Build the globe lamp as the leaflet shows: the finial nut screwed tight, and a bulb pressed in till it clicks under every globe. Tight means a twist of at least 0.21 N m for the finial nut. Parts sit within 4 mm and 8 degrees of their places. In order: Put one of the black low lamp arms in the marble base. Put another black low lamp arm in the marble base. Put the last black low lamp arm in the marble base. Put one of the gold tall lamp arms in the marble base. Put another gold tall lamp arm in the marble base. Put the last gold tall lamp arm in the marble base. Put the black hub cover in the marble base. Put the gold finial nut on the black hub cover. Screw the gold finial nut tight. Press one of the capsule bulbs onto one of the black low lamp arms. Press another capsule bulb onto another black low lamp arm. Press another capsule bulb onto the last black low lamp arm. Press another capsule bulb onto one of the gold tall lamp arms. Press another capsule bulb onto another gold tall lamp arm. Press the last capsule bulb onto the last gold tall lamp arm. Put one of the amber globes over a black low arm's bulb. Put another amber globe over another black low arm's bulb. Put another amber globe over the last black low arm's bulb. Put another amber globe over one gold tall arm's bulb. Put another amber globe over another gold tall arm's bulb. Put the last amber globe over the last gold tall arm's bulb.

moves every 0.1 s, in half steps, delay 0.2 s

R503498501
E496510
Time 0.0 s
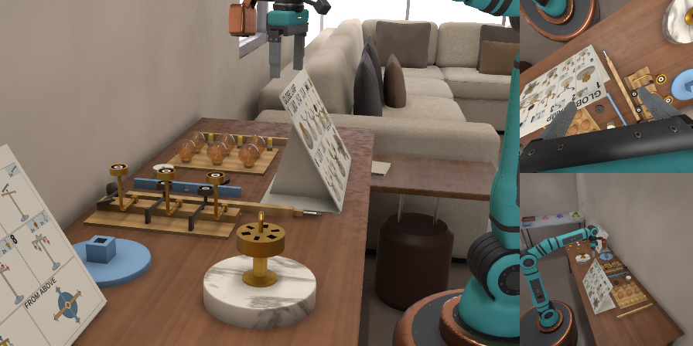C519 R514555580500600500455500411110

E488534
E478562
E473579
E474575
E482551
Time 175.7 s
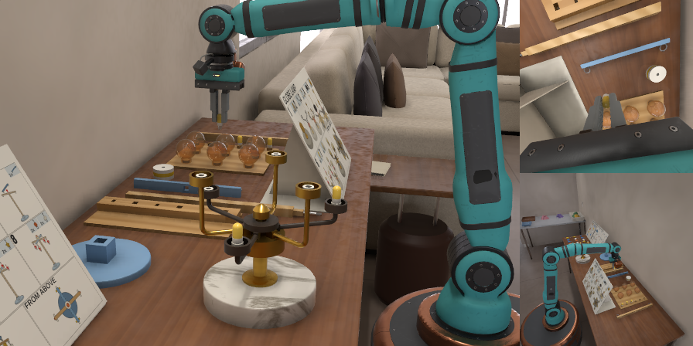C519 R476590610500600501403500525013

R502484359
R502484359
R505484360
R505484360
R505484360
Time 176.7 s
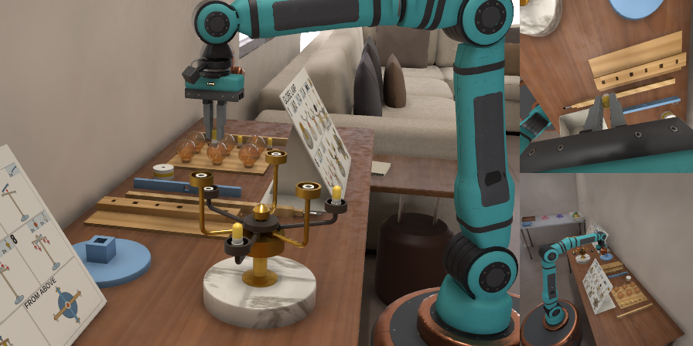C519 R477584553500600501403500525013

R505486360
R504488358
R502494359
R502498365
R502510390
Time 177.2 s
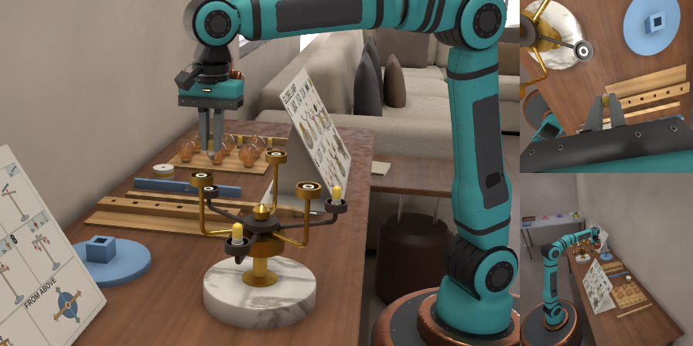C519 R477582520500600501403500525013

R503516418
R502514454
hold
R502500493
hold
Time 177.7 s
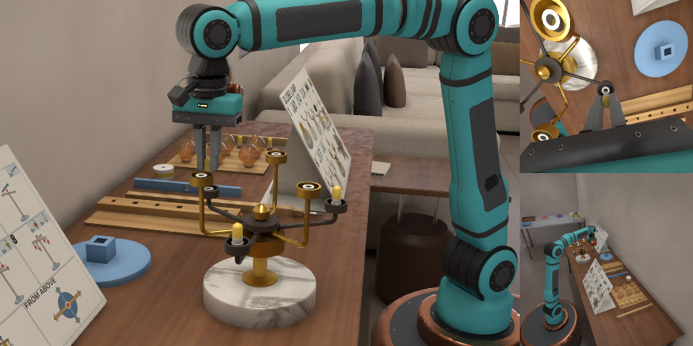C519 R477584504500600500403500525013

hold
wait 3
R503496503
hold
hold
hold
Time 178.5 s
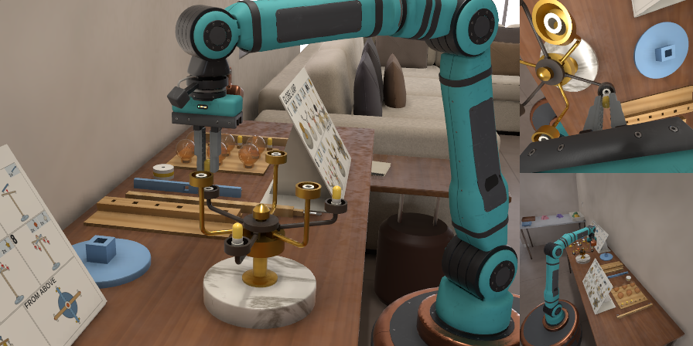C519 R477585504500600500403500525013

hold
R502508501500502500500
R502518501
R502522501
R504518501
R504512501
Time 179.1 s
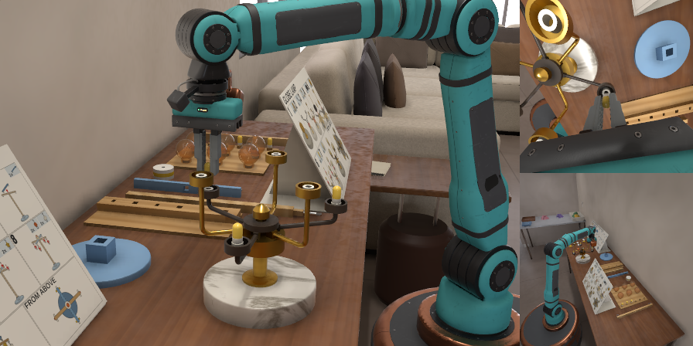C519 R477587504500600500403500526013

R502510501
hold
R502502501
hold
hold
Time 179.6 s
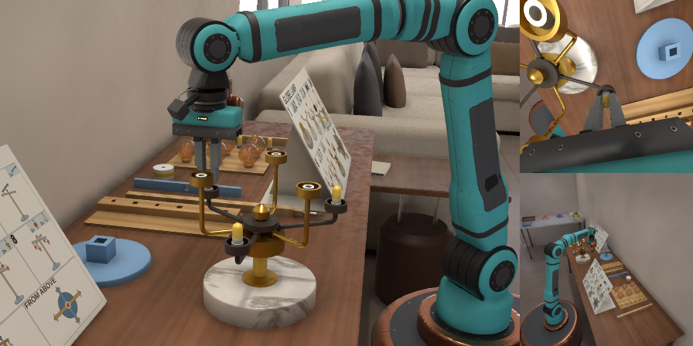C519 R477590504500600500403500526013

hold
R502502501
R502508501
R502512501
R502512501
R502516501
R502520499
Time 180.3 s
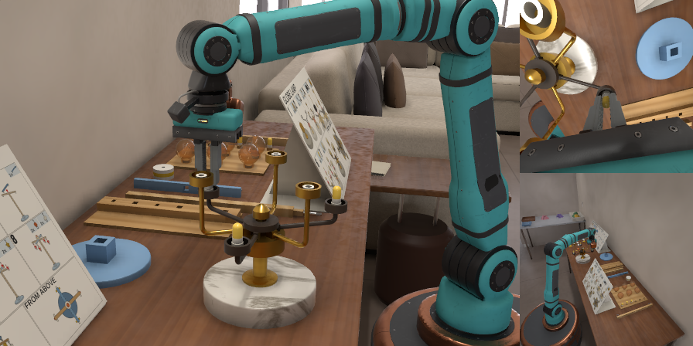C519 R478591504500600500403500526013

R502520499
R502518499501500498500
R502510499
R502502501
R504494501
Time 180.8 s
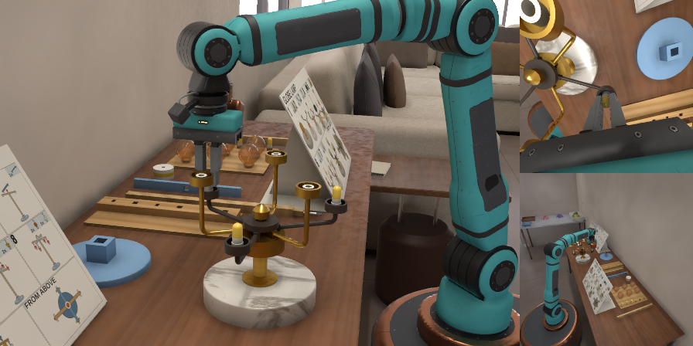C519 R477591504500600500403500526013

R504486501
hold
R502488501
hold
hold
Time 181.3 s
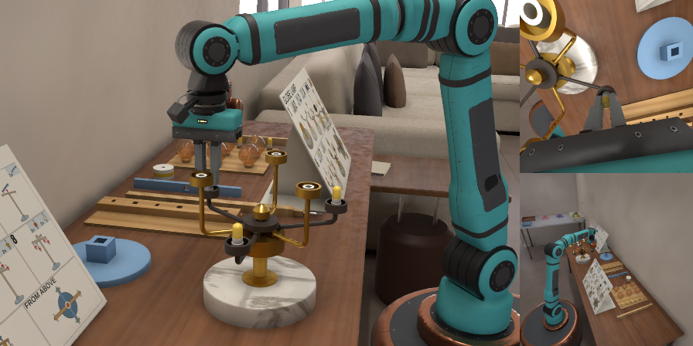C519 R478591504500600501403500526013

R502490501498500501513
hold
hold
hold
hold
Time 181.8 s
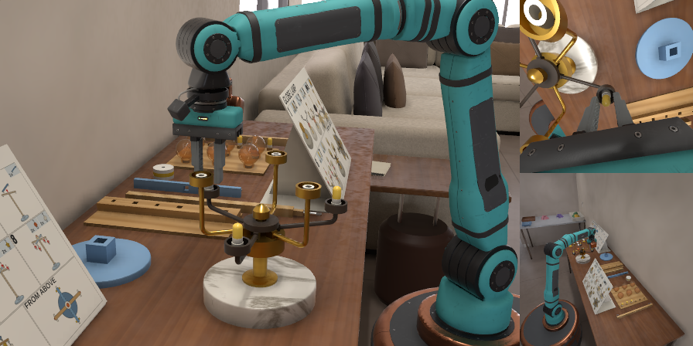C519 R478590504500600500403500526026

R502498501
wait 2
R502476501
R504458505
R505450532
R505460565
R506476598
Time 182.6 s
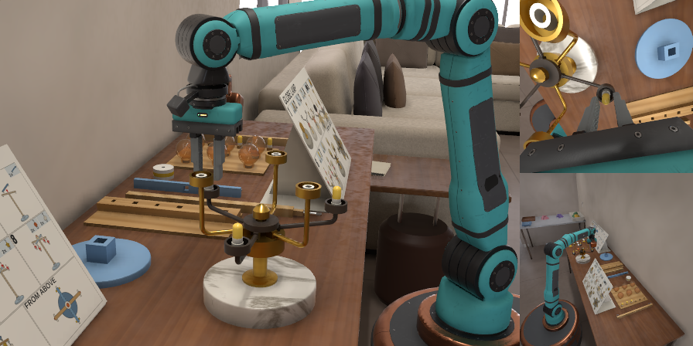C519 R477586504500600500403500526026

R508490620
R508500630
R509504634502500499503
R508508637
R508510637
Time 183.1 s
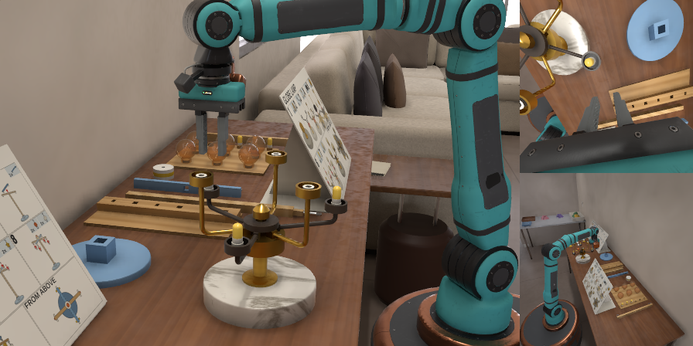C519 R478583527500600499403501526026

R508512637
R510512636
R510512636
R510512636
R508512637
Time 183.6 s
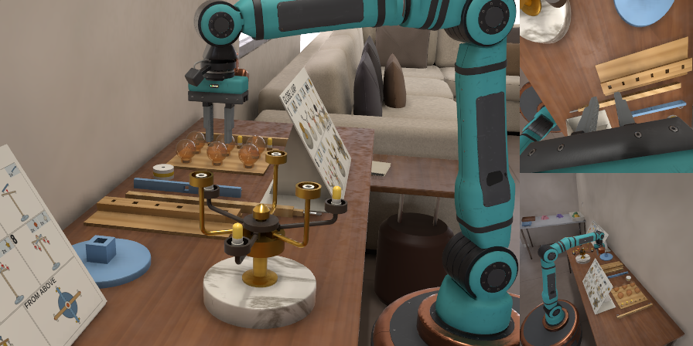C519 R480585556501600500403501526029

R508514637
R508516637
R510516636
R510514636
R507514635502502501500
